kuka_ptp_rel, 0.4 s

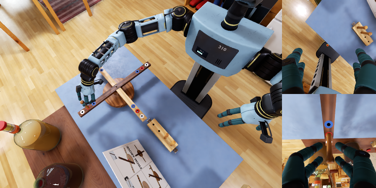R joints 79 43 -68 61 65 -70 -66, 697 -364 174, 50 -4 -87, 13 99 3, 26, tips 19 -21 131, 19 21 131, -19 22 131, -19 -22 131. L joints 118 66 -83 117 -63 113 4, 361 258 341, 0 0 -100, 60 -80 0, 112, tips 19 66 131, 19 -66 131, -19 -66 131, -19 66 131. Torso joints 653. Base. Camera 698 104 910, -28 -32 -90, -67 74 -5

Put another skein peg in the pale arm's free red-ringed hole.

R: PTP_REL {A1 0.64, A2 1.71, A3 0.85, A4 9.73, A5 0.26, A6 -4.16, A7 3.04}
R: GRIP(33.6)
R: SET_thumb({thumb_x 0.0, thumb_y -1.8, thumb_z 0.0})
R: SET_index({index_x 0.0, index_y 1.7, index_z 0.0})
R: SET_middle({middle_x 0.0, middle_y 2.2, middle_z 0.3})
R: SET_ring({ring_x 0.0, ring_y -2.3, ring_z 0.3})
